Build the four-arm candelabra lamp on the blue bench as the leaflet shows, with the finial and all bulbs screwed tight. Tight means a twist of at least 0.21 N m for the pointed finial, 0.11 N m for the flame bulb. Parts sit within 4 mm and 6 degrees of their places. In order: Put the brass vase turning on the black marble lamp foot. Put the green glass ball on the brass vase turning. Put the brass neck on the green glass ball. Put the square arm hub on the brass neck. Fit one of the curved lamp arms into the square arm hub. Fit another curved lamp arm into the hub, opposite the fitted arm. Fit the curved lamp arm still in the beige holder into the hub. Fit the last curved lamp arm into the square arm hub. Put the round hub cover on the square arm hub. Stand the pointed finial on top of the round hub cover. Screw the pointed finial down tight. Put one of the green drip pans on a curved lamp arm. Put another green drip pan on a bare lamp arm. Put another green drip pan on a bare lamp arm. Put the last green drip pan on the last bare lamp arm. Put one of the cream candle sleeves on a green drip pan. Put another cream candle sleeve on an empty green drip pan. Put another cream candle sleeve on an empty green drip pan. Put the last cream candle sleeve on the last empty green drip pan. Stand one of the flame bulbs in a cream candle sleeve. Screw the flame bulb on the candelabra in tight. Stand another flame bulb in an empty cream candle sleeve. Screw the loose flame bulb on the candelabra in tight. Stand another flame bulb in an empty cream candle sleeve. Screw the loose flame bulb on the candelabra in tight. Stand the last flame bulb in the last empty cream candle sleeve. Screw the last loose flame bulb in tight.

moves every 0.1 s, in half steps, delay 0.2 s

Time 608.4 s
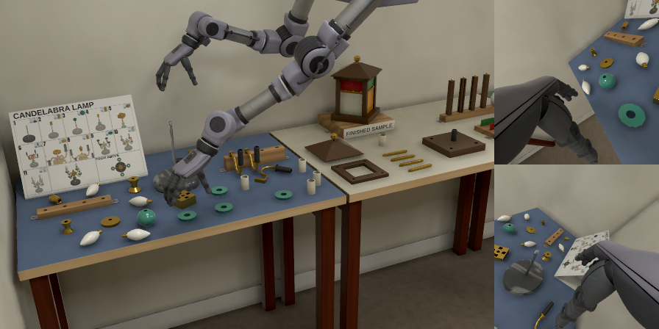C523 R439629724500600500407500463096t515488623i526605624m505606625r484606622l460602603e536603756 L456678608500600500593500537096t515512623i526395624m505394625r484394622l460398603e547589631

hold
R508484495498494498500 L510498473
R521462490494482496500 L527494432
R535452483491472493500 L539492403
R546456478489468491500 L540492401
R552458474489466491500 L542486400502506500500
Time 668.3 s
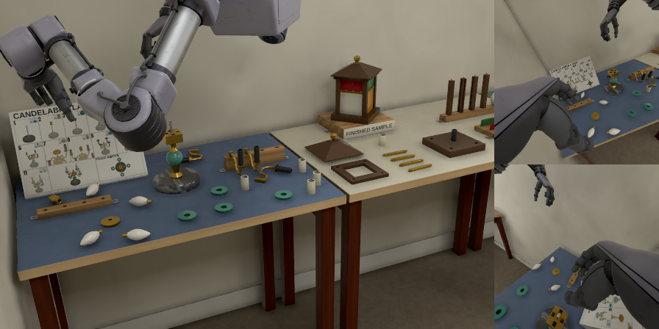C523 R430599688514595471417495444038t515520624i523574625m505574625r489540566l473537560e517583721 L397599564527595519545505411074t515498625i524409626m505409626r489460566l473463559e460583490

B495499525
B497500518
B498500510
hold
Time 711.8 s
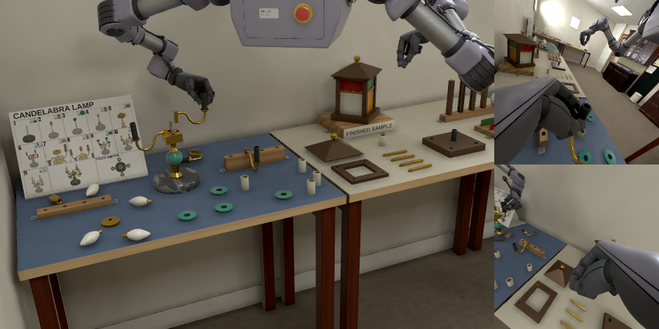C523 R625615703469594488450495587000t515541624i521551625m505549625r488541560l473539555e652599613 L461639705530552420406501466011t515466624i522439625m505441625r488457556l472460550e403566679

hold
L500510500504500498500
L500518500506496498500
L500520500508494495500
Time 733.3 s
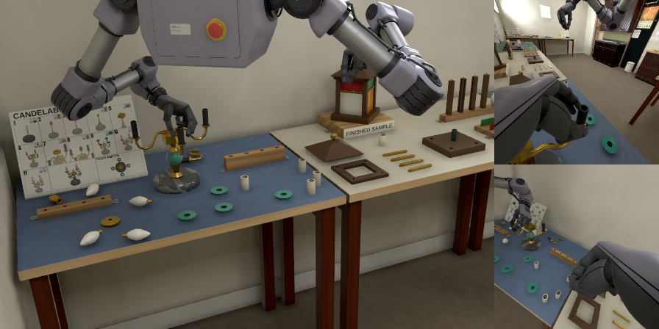C523 R574615662469594488450495587000t515541624i521551625m505549625r488541560l473539555e601599571 L446652667511577437401504488036t515479625i523428626m505429626r488458561l473461555e379609625

L468448506512524493500l500501502
Rt500503499 L453460494515530493500
L443470486517532491500l500500501
L438476483515530491500
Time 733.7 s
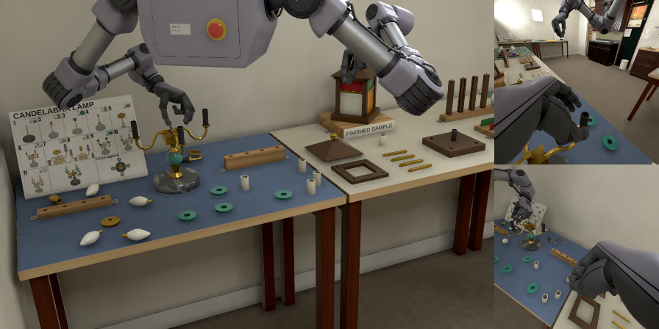C523 R574615662469594488450495587000t515541624i521551625m505549625r488541560l473539555e601599571 L441641669506581442400508501039t515480625i523426626m505426626r489460566l473463559e369598632

L443476484515530493500
L463484491510520495500
hold
hold
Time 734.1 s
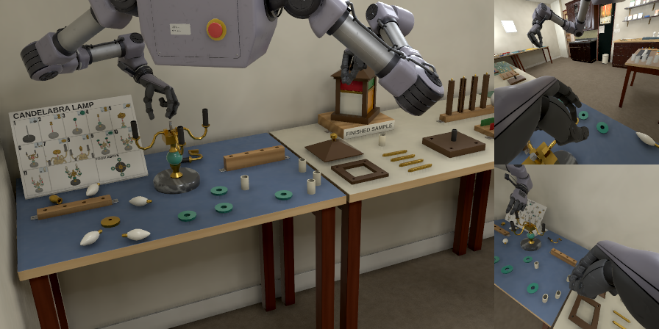C523 R574615662469594488450495587000t515541624i521551625m505549625r488541560l473539555e601599571 L428636666499587451404512524039t515480625i523426626m505426626r489460566l473462560e357578637

hold
B501500499
B508501492
B521502480
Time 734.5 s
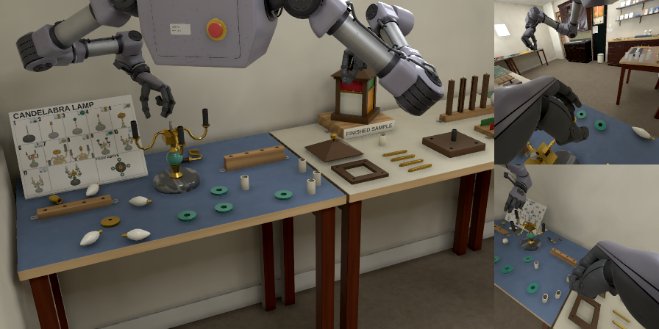C523 R574615662469594488450495587000t515541624i521551625m505549625r488541560l473539555e601599571 L428636666499587451404512525039t515480625i523426626m505426626r489460566l473462560e357578637

B535503465
B548504453
B557504444
B560504440
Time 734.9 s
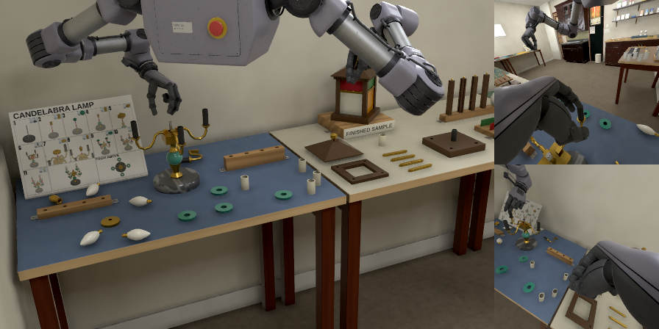C523 R582615665468594490457495590000t515541624i521551625m505549625r488541560l473539555e603599573 L436636679495587452406512532039t515480625i523426626m505426626r489460566l473462560e365578661

B560504440
B556504444
B549504451
B536503463
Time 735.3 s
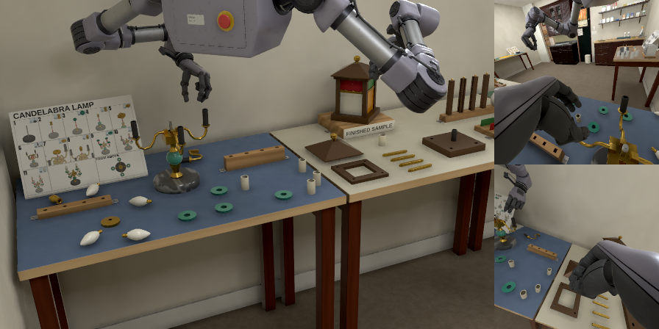C523 R601615671467594496473495596000t515541624i521551625m505549625r488541560l473539555e605599577 L459636710487587453413512547039t515480625i523426626m505426626r489460566l473462560e387578704

B522502477
hold
hold
hold
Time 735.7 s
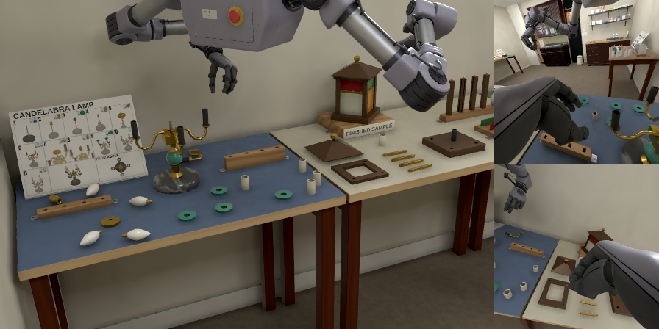C523 R612615673467594499482495598000t515541624i521551625m505549625r488541560l473539555e607599578 L475635726482587455418512556039t515480625i523426626m505426626r489460566l473462560e399579722

hold
hold
hold
L473518488506514494500
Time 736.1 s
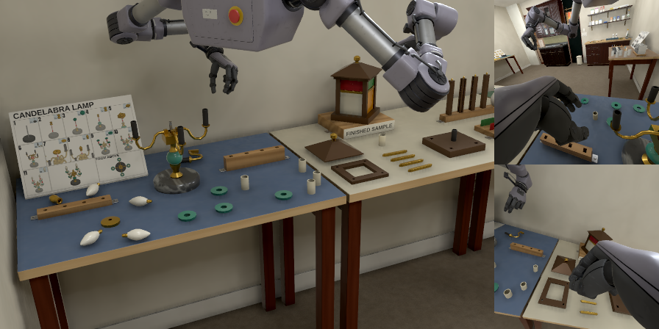C523 R611615673467594499482495598000t515541624i521551625m505549625r488541560l473539555e606599578 L474636725483587455418512555039t515480625i523426626m505426626r489460566l473462560e398578721

L446540478511526489500
L434560483515532487500
L440570497515532485500
L444576506513532485500
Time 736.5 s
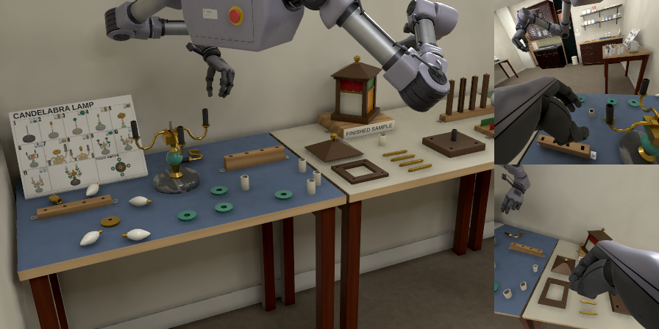C523 R611615673467594499482495598000t515541624i521551625m505549625r488541560l473539555e606599578 L467641722482590461426513566039t515480625i523426626m505426626r489460566l473462560e395574720

L445580510515534487500
L447580512515534487500
L447582514515534487500
L447580518515532487500
